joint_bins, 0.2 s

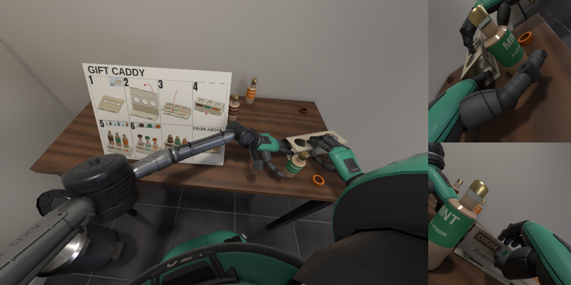R joints -44 1 47 124 111 -33 -81, 290 -453 42, 68 -5 -73, 73 -4 68, 26, tips 17 52 119, 21 93 125, 4 93 125, -13 97 122, -28 97 106. L joints 64 -13 -90 62 76 -38 -26, 349 -318 -21, 1 -17 -99, 6 98 -17, 86, tips 116 -44 45, 30 -141 100, 4 -149 108, -6 -136 106, -17 -39 55. Torso joints 262. Base. Camera 117 -21 487, 57 -20 -80, -29 -96 3

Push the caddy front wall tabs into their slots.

124 136 126 130 120 135 141 72 129 127 129 128 128 128 128 128 128 128 128 128 128 128 128 128 128 128 128 128 128 128 188 128 128 128 128 128 128 128 128 128 128 128 128 128 128 128 128 128 128 128
